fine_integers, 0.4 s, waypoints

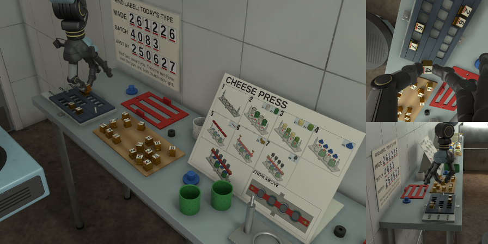R 539 319 131, 5 1 -100, 95 31 5, 12, tips 0 -18 175, 30 105 172, 0 17 177, -30 100 175. Camera -25 -728 735, 59 58 -56, 71 -71 1
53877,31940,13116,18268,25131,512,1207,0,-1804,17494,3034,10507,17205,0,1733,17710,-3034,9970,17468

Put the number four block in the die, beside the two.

54511,43046,9686,21358,22569,525,0,0,516,16401,3034,10528,17189,0,-1819,15813,-3034,9936,17486
